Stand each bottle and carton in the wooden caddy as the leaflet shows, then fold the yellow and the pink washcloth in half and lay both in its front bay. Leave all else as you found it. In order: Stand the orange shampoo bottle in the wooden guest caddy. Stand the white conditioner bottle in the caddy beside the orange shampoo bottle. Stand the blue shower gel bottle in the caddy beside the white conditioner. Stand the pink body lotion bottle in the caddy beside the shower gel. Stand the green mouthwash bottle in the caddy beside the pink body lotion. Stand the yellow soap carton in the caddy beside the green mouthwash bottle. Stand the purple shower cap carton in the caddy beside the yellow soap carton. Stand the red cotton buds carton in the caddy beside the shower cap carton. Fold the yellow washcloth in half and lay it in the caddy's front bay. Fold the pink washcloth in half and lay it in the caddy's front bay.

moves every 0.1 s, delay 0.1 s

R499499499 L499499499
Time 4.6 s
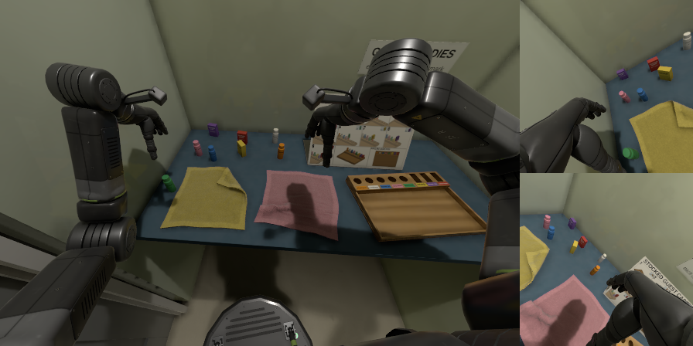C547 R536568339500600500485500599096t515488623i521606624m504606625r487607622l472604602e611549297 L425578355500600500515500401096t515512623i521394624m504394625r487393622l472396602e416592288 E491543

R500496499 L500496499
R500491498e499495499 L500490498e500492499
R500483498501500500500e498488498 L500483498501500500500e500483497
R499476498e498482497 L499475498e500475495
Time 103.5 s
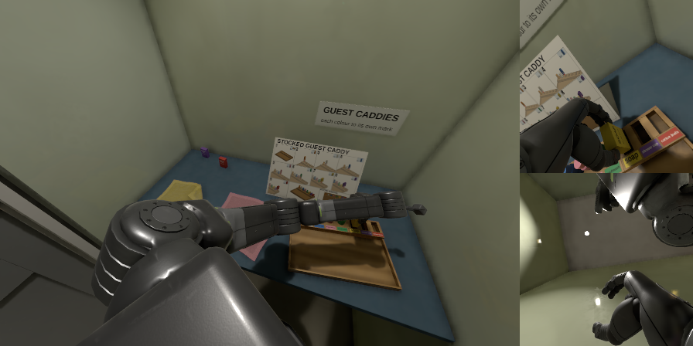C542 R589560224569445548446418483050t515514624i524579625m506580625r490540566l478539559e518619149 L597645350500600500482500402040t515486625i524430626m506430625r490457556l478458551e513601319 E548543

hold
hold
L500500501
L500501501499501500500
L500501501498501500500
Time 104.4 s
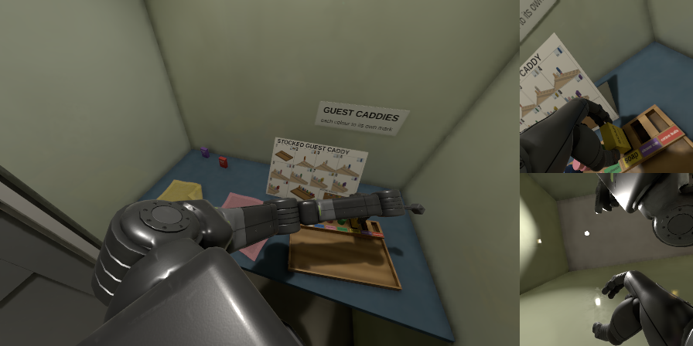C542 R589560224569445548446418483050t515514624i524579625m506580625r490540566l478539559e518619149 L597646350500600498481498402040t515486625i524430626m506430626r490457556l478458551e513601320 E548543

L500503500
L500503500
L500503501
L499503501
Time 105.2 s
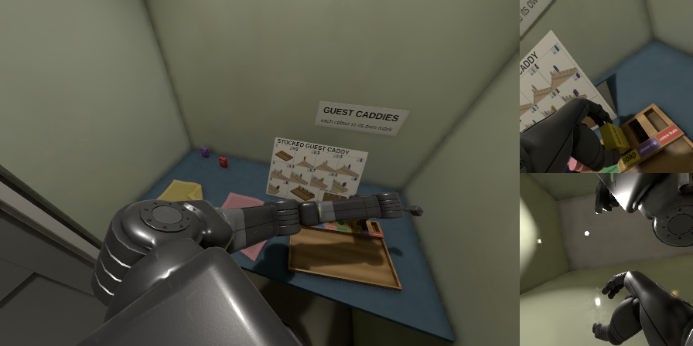C542 R589560224569445548446418483050t515514624i524579625m506580625r490540566l478539559e518619149 L598649350500600498481498402041t515486625i524431626m506431625r490457556l478458551e514602319 E548543

hold
hold
hold
hold
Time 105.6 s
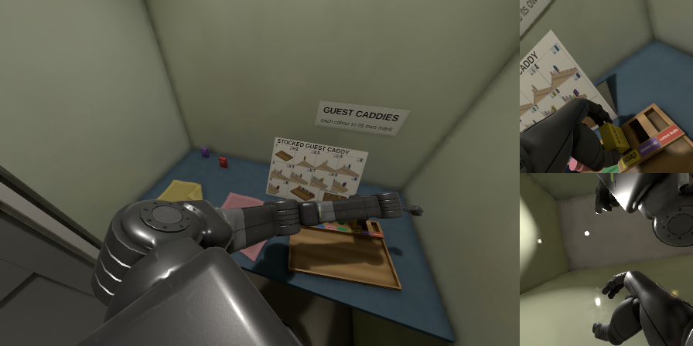C542 R589560224569445548446418483050t515514624i524579625m506580625r490540566l478539559e518619149 L597648350500600498481498402041t515486625i524431626m506431626r490457556l478458551e513602319 E548543

hold
L500494500
L500490501
L500491501
hold
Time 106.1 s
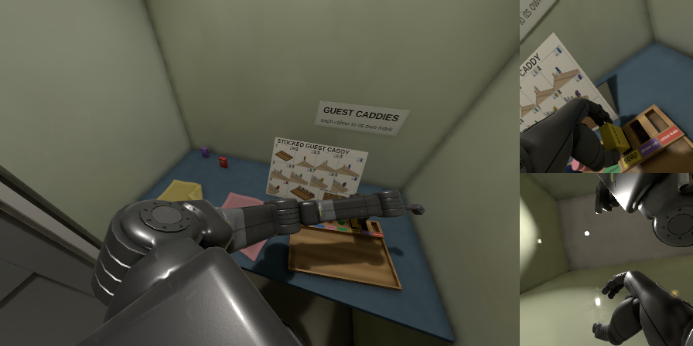C542 R589560224569445548446418483050t515514624i524579625m506580625r490540566l478539559e518619149 L598646350500600498481498402041t515486625i524431626m506431626r490457556l478458551e514601319 E548543

L499499500
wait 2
L500499501499500501500
L500500501
L500500500498501501500
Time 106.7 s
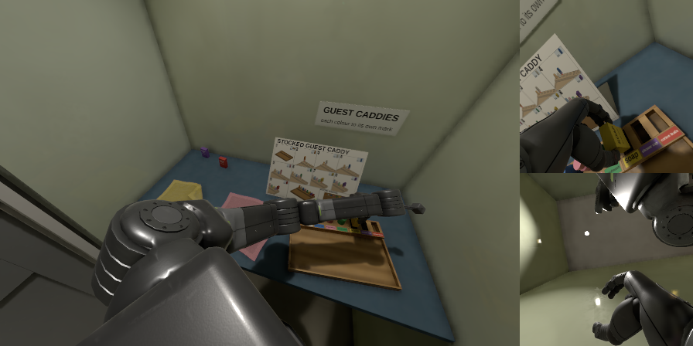C542 R589560224569445548446418483050t515514624i524579625m506580625r490540566l478539559e518619149 L597646350500600498481498402041t515486625i524431626m506431626r490457556l478458551e514601319 E548543

L500501500
L500501500498500501500
L500500501498500501500
L500500500
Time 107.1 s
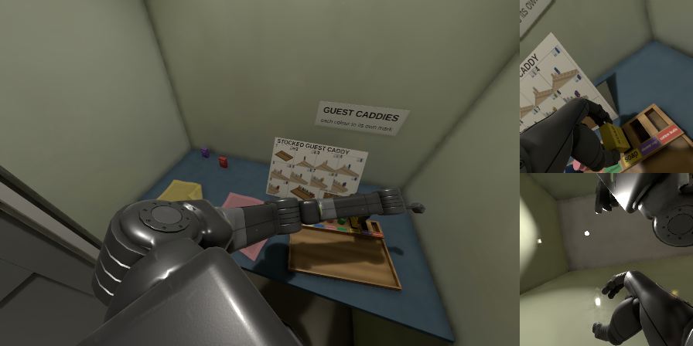C542 R589560224569445548446418483050t515514624i524579625m506580625r490540566l478539559e518619149 L597646350498600496481496402041t515486625i524431626m506431626r490457556l478458551e514600319 E548543

L500501500
L500503500
L500503501
L500503501
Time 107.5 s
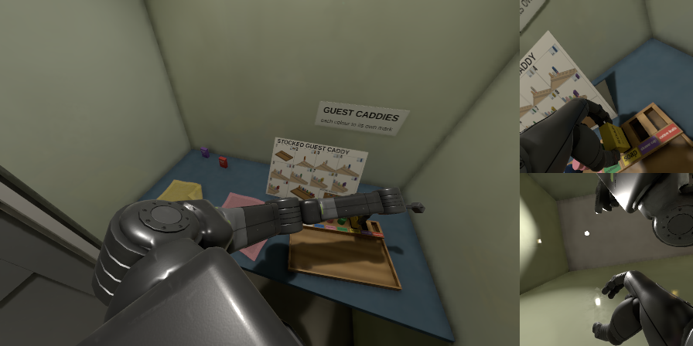C542 R589560224569445548446418483050t515514624i524579625m506580625r490540566l478539559e518619149 L598647350498600495481494402041t515486625i524431626m506431626r490457556l478458551e515600319 E548543

L500502500
L499503500
L499504500
L499505501
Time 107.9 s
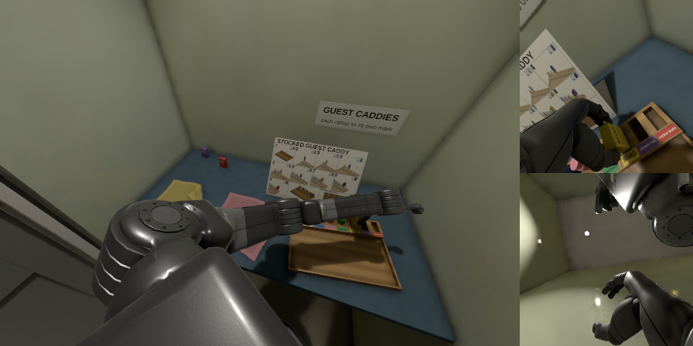C542 R589560224569445548446418483050t515514624i524579625m506580625r490540566l478539559e518619149 L598648350498600495480494402041t515486625i524431626m506431626r490457556l478458551e515601319 E548543

L500505500
L500505500
L500505500
L499506501
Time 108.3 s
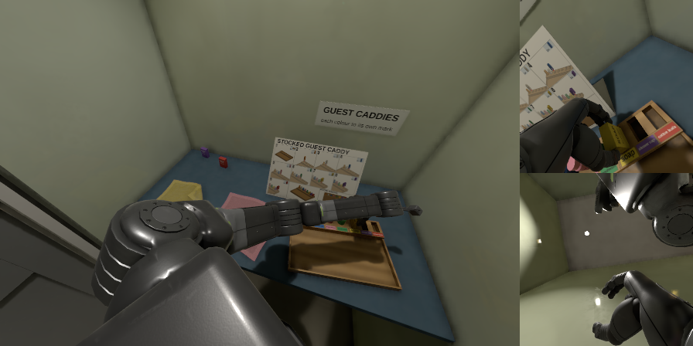C542 R589560224569445548446418483050t515514624i524579625m506580625r490540566l478539559e518619149 L598650350498600495481494402041t515486625i524430626m506431626r490457556l478458551e515601318 E548543

L499506501
L499506501
L500505500
L500505500
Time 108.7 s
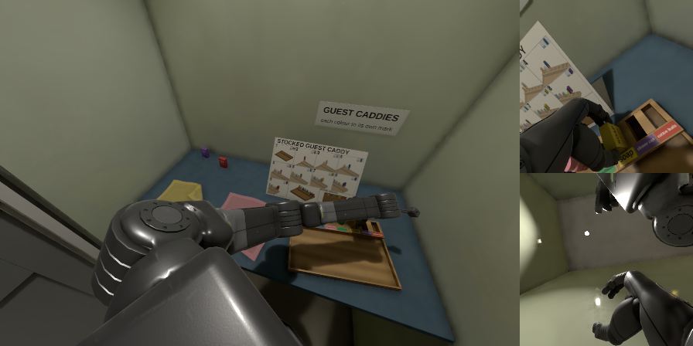C542 R589560224569445548446418483050t515514624i524579625m506580625r490540566l478539559e518619149 L598653350498600495481494402041t515486625i524430626m506431626r490457556l478458551e515601318 E548543

L500505500
L499505501
hold
hold
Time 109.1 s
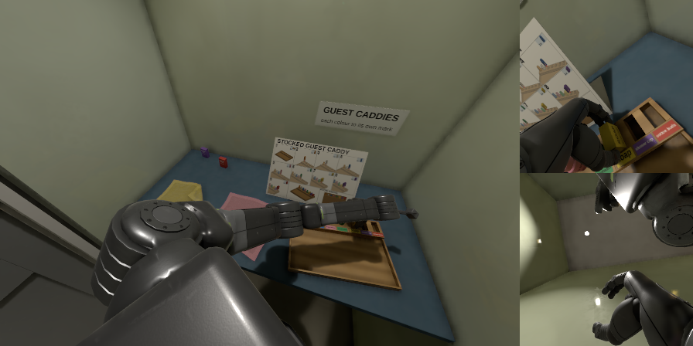C542 R589560224569445548446418483050t515514624i524579625m506580625r490540566l478539559e518619149 L598655350498600495481494402040t514486625i524430626m506431626r490457556l478458551e515602317 E548543

L500499500
hold
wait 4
L499499500t500493499i500503499m500503498
Lt500498500i500501500m500501500
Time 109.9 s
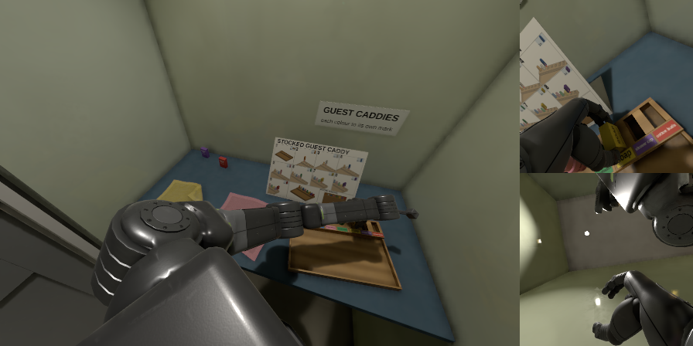C542 R589560224569445548446418483050t515514624i524579625m506580625r490540566l478539559e518619149 L598654350498600495481494402041t515486625i524430626m506430626r490457556l478458551e515602317 E548543

L499498500t500501500i500499500m500499500
Lt500502500i500499500m500499500
Lt500502500i500498500m500498500
L500498501t500503500i500498500m500498500
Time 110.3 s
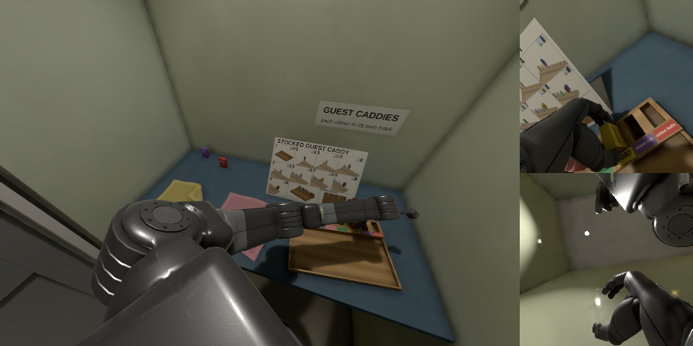C542 R589560224569445548446418483050t515514624i524579625m506580625r490540566l478539559e518619149 L598654350498600495481494402045t515488625i524428626m506428626r490457556l478458551e515602317 E548543

L500498501t500506500i500491500m500491500r500501502l500501501
L500495501t500507500i500488500m500488500r500503503l501503503
L499485500t500503500r500502506l500501504
L498472501t501499500r500501504l500501503
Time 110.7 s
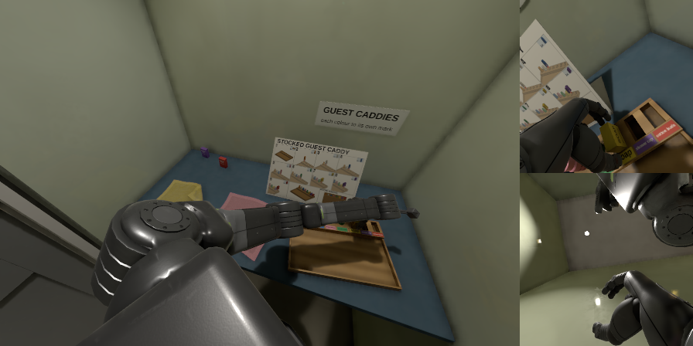C542 R589560224569445548446418483050t515514624i524579625m506580625r490540566l478539559e518619149 L598652350498600495481494402062t514494625i524417626m506417626r490460559l478460554e515601318 E548543

L490458505500498500500t501497500l500499504
L479453509500496499500r500500502l501501504
L463463515501493499500i499500500r500500502l501501504
L450479519501491498500r500500502
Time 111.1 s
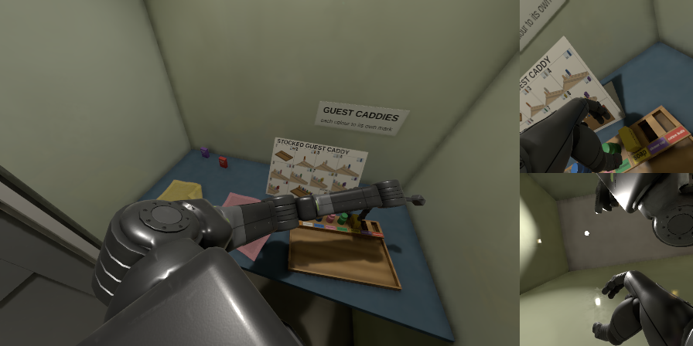C542 R589560224569445548446418483050t515514624i524579625m506580625r490540566l478539559e518619149 L593638352499600495484495401061t515492625i524416626m506416626r490460563l478461558e512601322 E548543

L442492523502490498500r500500502e453516520
L440498524502489497500r500500502e450515519
L440500524501489498500r500500502e450512516
L440501523501489498500e450511512
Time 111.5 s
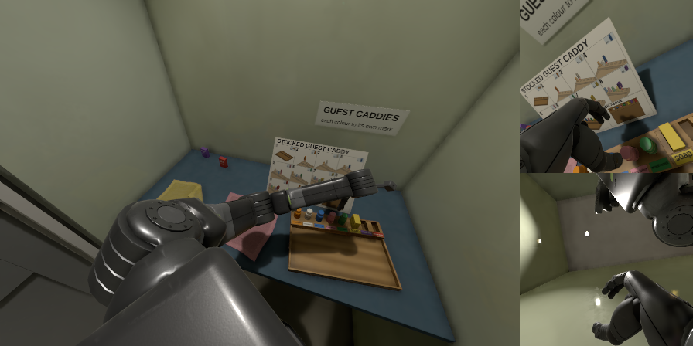C542 R589559224569445548446418483050t515514624i524579625m506580625r490540566l478539559e519619149 L572634360503600498497498400061t515491625i523415626m506416626r490460565l479461560e496606329 E548543

L441500523501489498500e450508509
L441501523502489498500e450506507
L441500523502489498500e450503505
L442500523502489498500e450501504
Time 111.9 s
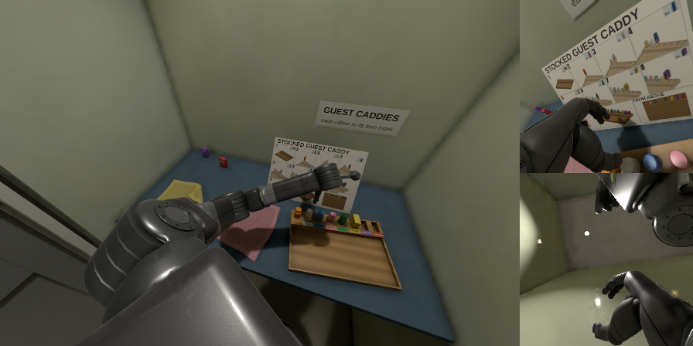C542 R589559224569445548446418483050t515514624i524579625m506580625r490540566l478539559e519619149 L550635369506600500511500401061t515491625i523415626m506416626r490460566l479461560e477609333 E548543

L441500523502489498500e449498502
L442500523502489498500e450496501
L442500523501489498500e450493499
L442500524501489498500
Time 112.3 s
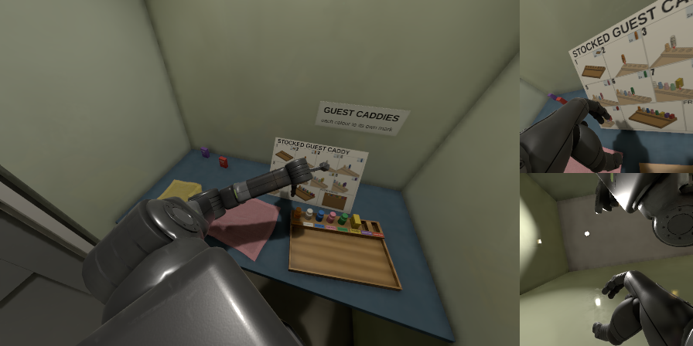C542 R589559224569445548446418483050t515514624i524579625m506580625r490540566l478539559e519619149 L528635378510599504525502403061t515491625i523415626m506416626r490460566l479461560e458609334 E548543

L443500525502489498500
L443500526502489498500
L444500526502489497500
L444500527502489498500e458482494
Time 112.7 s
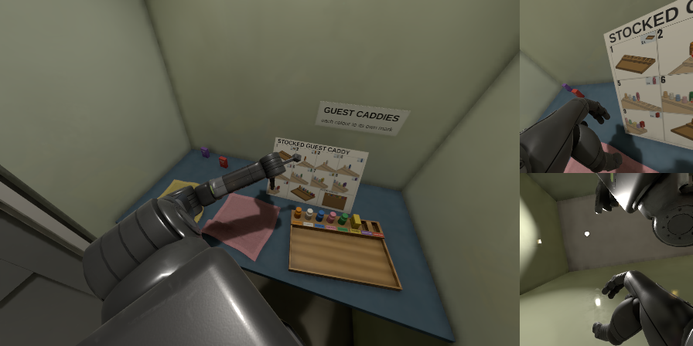C542 R589559224568445548446418483050t515514624i524579625m506580625r490540566l478539559e519619149 L506635388512599508539502408061t515491625i523416626m506416626r490460566l479461560e440605332 E548543

L444500528502489498500
L445500529502489498500
L446500530502489498500
L446499530502489498500
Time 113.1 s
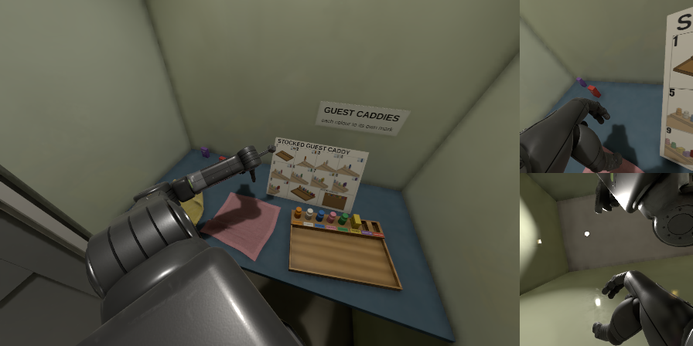C542 R589559224569445548446418483050t515514624i524579625m506580625r490540566l478539559e519619149 L482635400515598512553503415061t515491625i523416626m506416626r490460566l479461560e423597329 E548543

L447499531502489498500
L448499530502489498500e484489494
L456500526502491498500e488491496
L465499521502493499500
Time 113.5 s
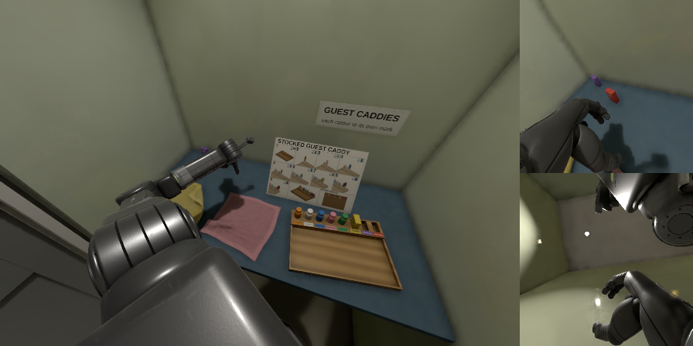C542 R589559224569445548446418483050t515514624i524579625m506580625r490540566l478539559e519619149 L464635410516597516564502423061t515491625i523416626m506416626r490460566l479461560e418595327 E548543

L480500512501495499500
hold
hold
L502499500500500501500
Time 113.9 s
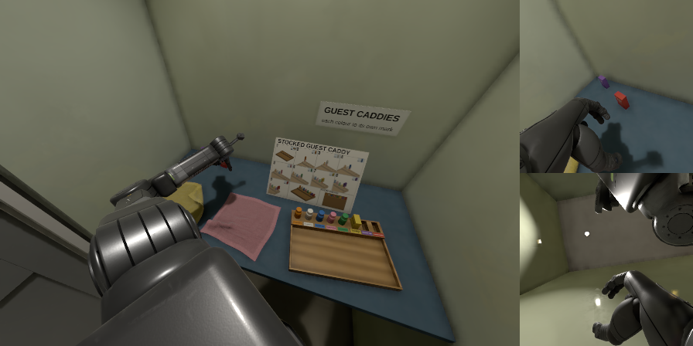C542 R589559224569445548446418483050t515514624i524579625m506580625r490540566l478539559e520619149 L457635415516597518568502426061t515491625i523416626m506416626r490460566l479461560e416593326 E548543

L502499500
hold
B503503500
B510510500
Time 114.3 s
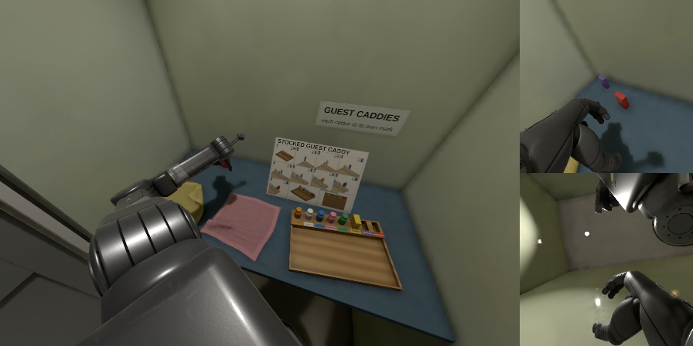C542 R589559224569445548446418483050t515514624i524579625m506580625r490540566l478539559e519619149 L457635415516597518568503426061t515491625i523416626m506416626r490460566l479461560e416593326 E548543

B521521500
B531532501
B538539501
B542543501
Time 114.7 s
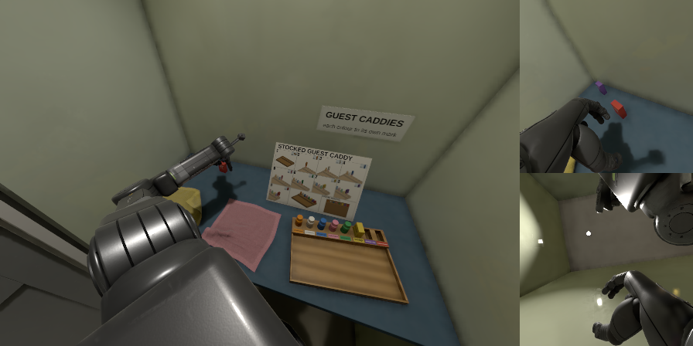C542 R590560225569445548446418483050t515514624i524579625m506580625r490540566l478539559e520620151 L457635416516597518568503426061t515491625i523416626m506416626r490460566l479461560e417593328 E548543

B541542500
B537537500
B528528500
B518518501
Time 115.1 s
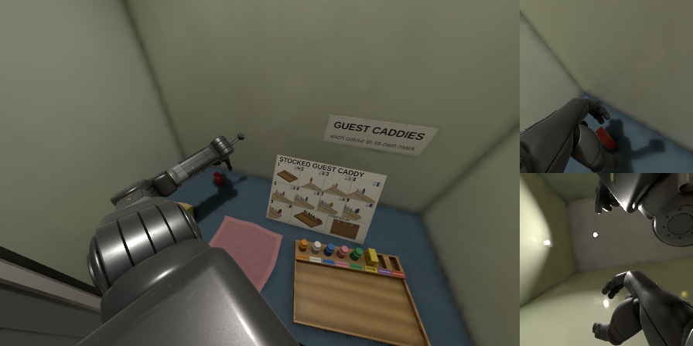C543 R589559223569445548446418484050t515514624i524579625m506580625r490540566l478539559e519619144 L457636414516597517568502426061t515491625i523416626m506416626r490460566l479461560e416593322 E548543

hold
hold
hold
hold
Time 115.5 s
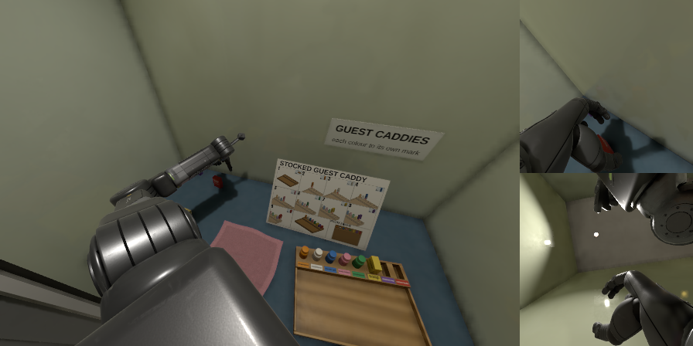C542 R590560223569445548446418483050t515514624i524579625m506580625r490540566l478539559e519619148 L457635414516597518568503426061t515491625i523416626m506416626r490460566l479461560e416593326 E548543

hold
hold
hold
hold
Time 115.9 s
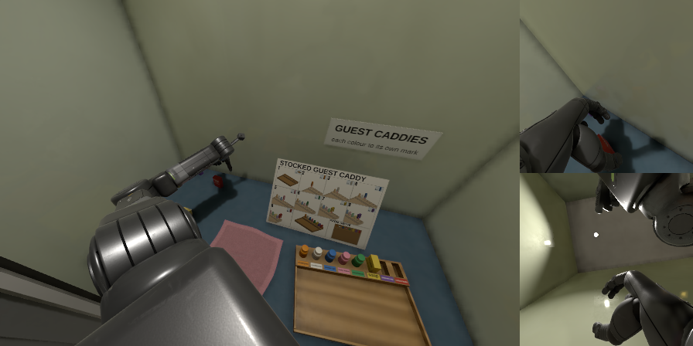C542 R589559224569445548446418483050t515514624i524579625m506580625r490540566l478539559e520619149 L457636415516597518568502426061t515491625i523416626m506416626r490460566l479461560e416593326 E548543

hold
hold
hold
L500500499t500501500i500498500m500498500
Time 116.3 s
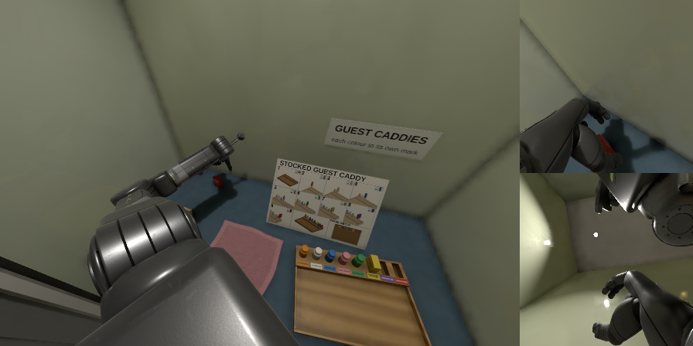C542 R589559224569445548446418483050t515514624i524579625m506580625r490540566l478539559e519619149 L457635415516597518568503426061t515491625i523416626m506416626r490460566l479461560e416593326 E548543

L491500490500499500500t500506500i500493500m500493500
L480501478500498499500
L469502466501496499500
L461502459501496499500
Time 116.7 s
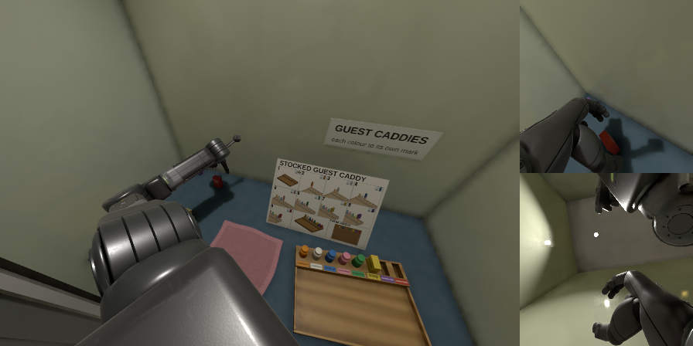C542 R589559223569445548446418483050t515514624i524579625m506580625r490540566l478539559e519619148 L452636409516597518569502428072t515496625i523409626m506409626r490460566l479461560e413594322 E548543

L457503456501495499500e473509447
L455503458501495499500e476506445
L454503463501494499500e481504447
L451504472501493499500e486503453
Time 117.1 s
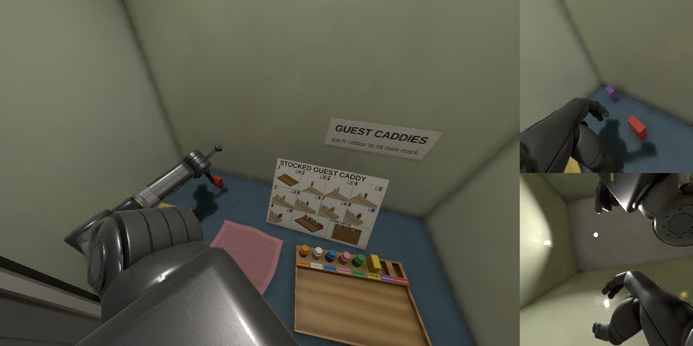C542 R589559224569445548446418483050t515514624i524579625m506580625r490540566l478539559e520619149 L435637394517596521573502432074t515497625i523409626m506409626r490460566l479461560e403597304 E548543

L452505496501492499500e493501475
L456506520501491499500e500499502
L470505543501492499500e507497528
L481505555501493499500e512495543
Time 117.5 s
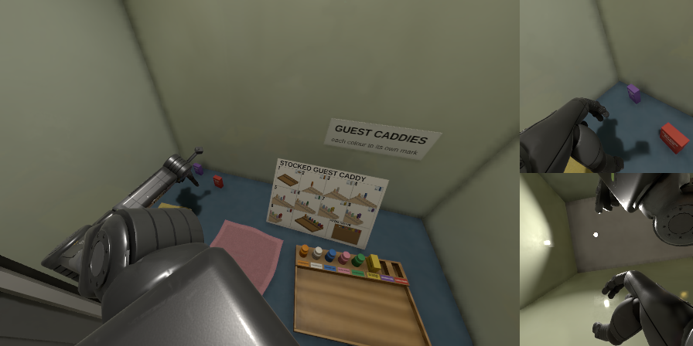C542 R590559224569445548446418483050t515514624i524579625m506580625r490540566l478539559e520619150 L416640397516596524581501441074t515497625i523409626m506409626r490460566l479461560e401598297 E548543

L491503561501495499500e516492551
L495502562501495499500e520488554
L496501562501495499500e524485555
L496501560502495499500
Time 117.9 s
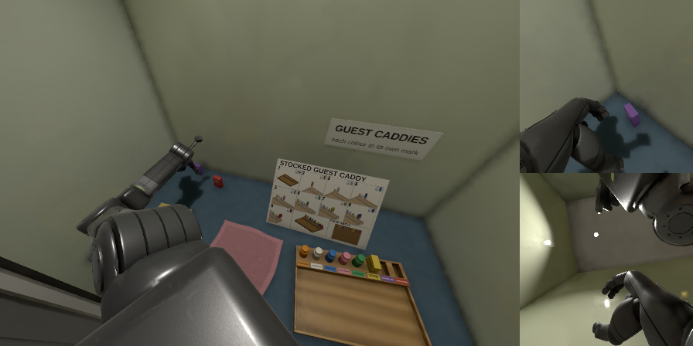C542 R590559224569445548446418483050t515514624i524579625m506580625r490540566l478539559e520619149 L413641417517595526584500446074t515497625i523409626m506409626r490460566l479461560e406595311 E548543

L496500552502496500500
L497499541501497500500
L498498525
hold
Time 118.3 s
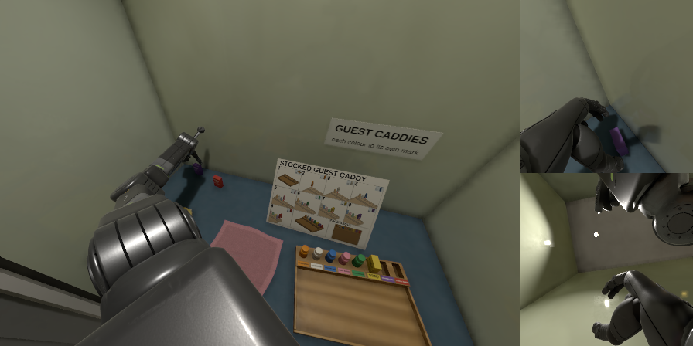C542 R590559223569445548446418483050t515514624i524579625m506580625r490540566l478539559e520619149 L411642435517595527587499450074t515497625i523409626m506409626r490460566l479461560e417590329 E548543

hold
hold
hold
hold
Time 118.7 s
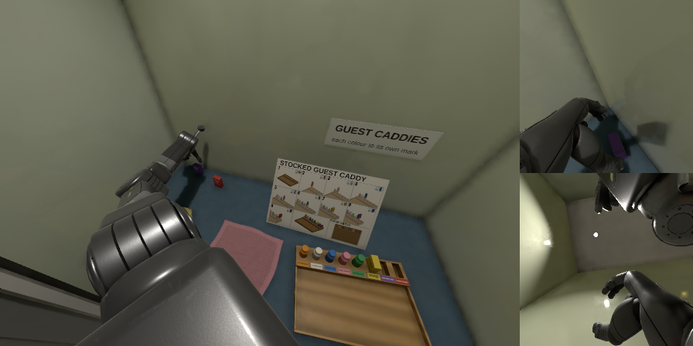C542 R589559223569445548446418483050t515514624i524579625m506580625r490540566l478539559e520619149 L411642436516595528587500450074t515497625i523409626m506409626r490460566l479461560e419589331 E548543

hold
L504499500
L504499499
hold
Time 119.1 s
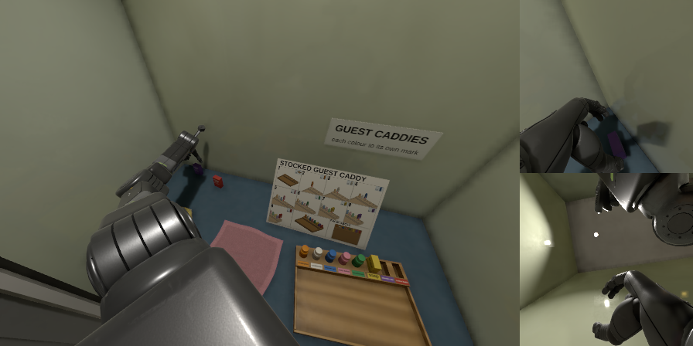C542 R590559223569445548446418483050t515514624i524579625m506580625r490540566l478539559e520619149 L411642436516595528587500450074t515497625i523409626m506409626r490460566l479461560e419589331 E548543

hold
hold
L501508500t500498500i500502500m500504500
L500518500t500497500i500503500m500505500
L500526500t500497500
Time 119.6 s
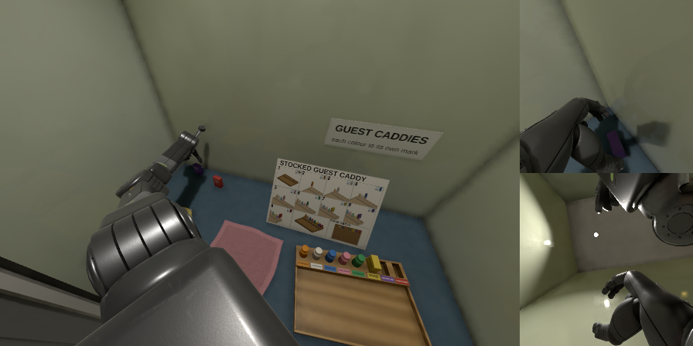C542 R589559223569445548446418483050t515514624i524579625m506580625r490540566l478539559e520619149 L411644436516595528587500450071t515497625i523410626m506411626r490460566l479461560e420590332 E548543

L500525501501500500500t500497500i500503500m500505500
L501522500t500497500i500503500m500505500
L501519500t500497500i500503500m501505500
L501512499t500497500i500503500m501505500
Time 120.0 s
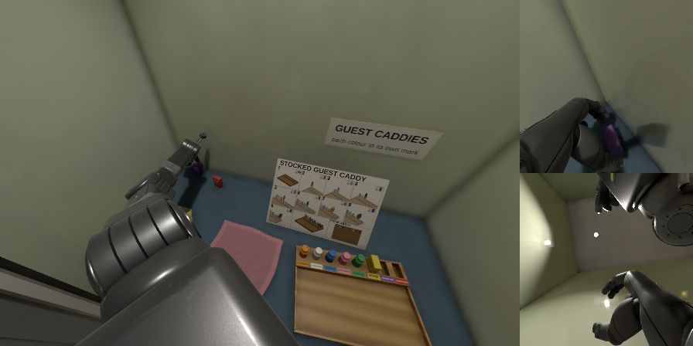C542 R589559223569445548446418483050t515514624i524579625m506580625r490540566l478539559e520619149 L411652436517594528587500450064t515493625i523413626m506416626r490460566l479461560e423593332 E548543

Lt500497500i500503500m500506500
Lt500497500i500503500m500506500
Lt500496500i500504500m500506500
Li500504500m500506500
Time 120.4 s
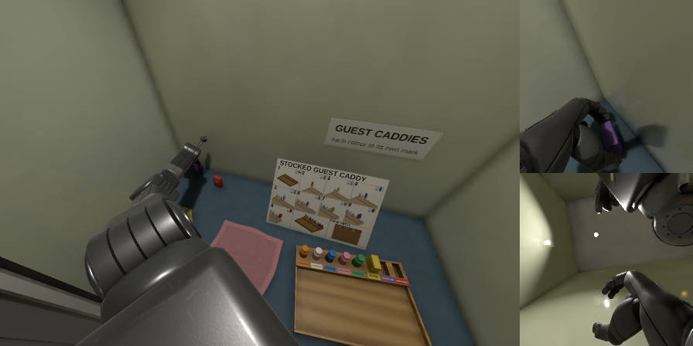C542 R589559223569445548446418483050t515514624i524579625m506580625r490540566l478539559e520619149 L411656436516594529587500450055t515490625i523417626m506423626r490460566l479461560e425594332 E548543

Lt500496500i500504500m500506500
Lt499496500i500505500m500506500
Lt499500500i500505500m500503500
Li500506499m500501499
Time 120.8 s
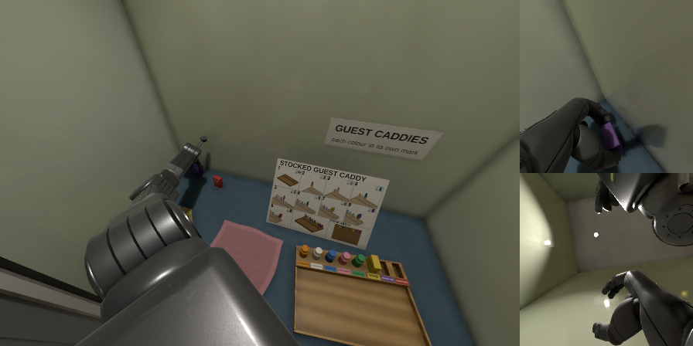C542 R589559223569445548446418483050t515514624i524579625m506580625r490540566l478539559e520619149 L411655436516594529587500450045t515487625i523423626m506430626r490460566l479461560e425594332 E548543

Li500506500
Li500505500
Li500505500
Li500506500
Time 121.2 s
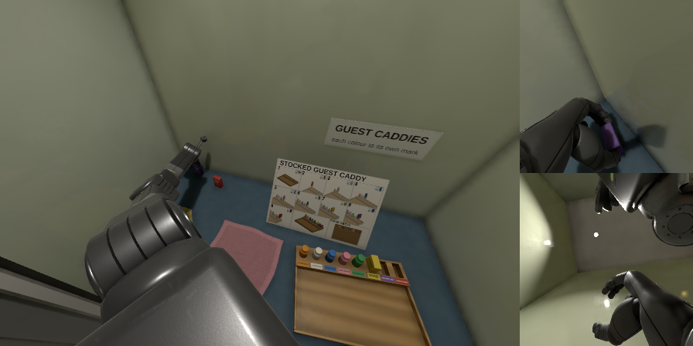C542 R589559223569445548446418483050t515514624i524579625m506580625r490540566l478539559e520619149 L411655436516594529587500450043t515488625i523430626m506430625r490460566l479461560e425594332 E548543

Lt500496500i500501500m500501500
Lt501490499i500502499m500503499r500500498l500500499
Lt501487499i500503499m500504499r500500497l501500497
Lt501490499i500505499r500500497
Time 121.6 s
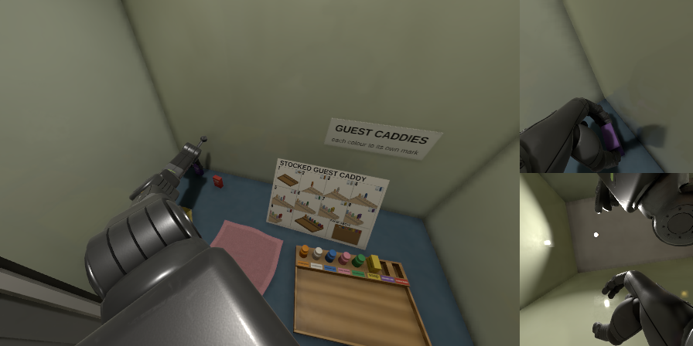C542 R589559223569445548446418483050t515514624i524579625m506580625r490540566l478539559e520619149 L411655436516594529587500450041t515486625i524430626m507430625r490460565l479461559e425594332 E548543

L501498499t501490499i499506499m500506499r500500497l501499497
Lr500500497
Lr500500497l500500498
Lr500500497l500500498
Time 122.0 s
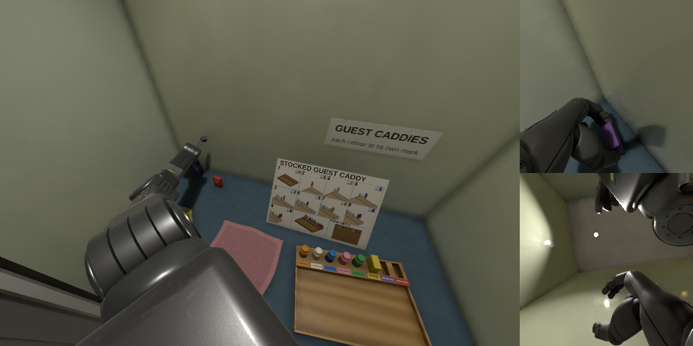C542 R589559223569445548446418483050t515514624i524579625m506580625r490540566l478539559e520619149 L411655436516594528587500450040t515486625i524431626m507431626r490460561l479460555e424594332 E548543

L501490500
L501476500r500499497l500499498
L502458499
L505446497e476478494
